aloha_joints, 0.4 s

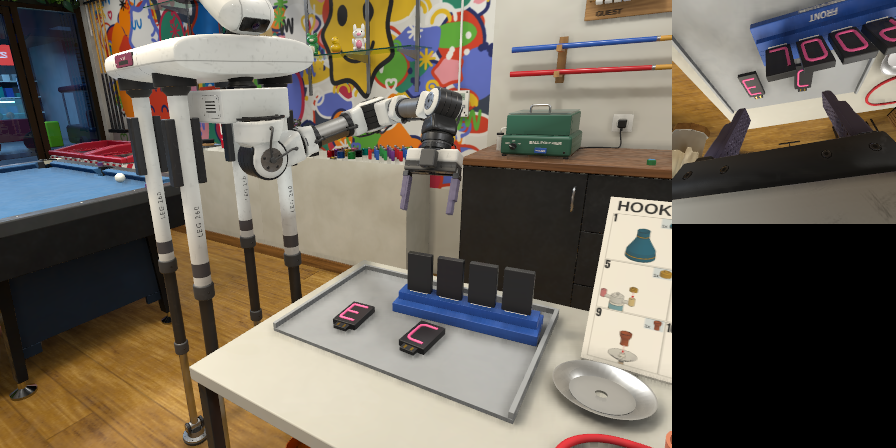R joints -82 103 81 109 57 77 -133, 681 111 232, 12 -40 -91, 96 27 1, 90. Torso joints 593. Base. Camera 1197 -616 477, -71 64 -30, 68 73 -4
[-1.431, 1.802, 1.415, 1.902, 0.997, 1.339, -2.320, 0.82, 0.593, 0.000, 0.000, 0.000]

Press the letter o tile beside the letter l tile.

done
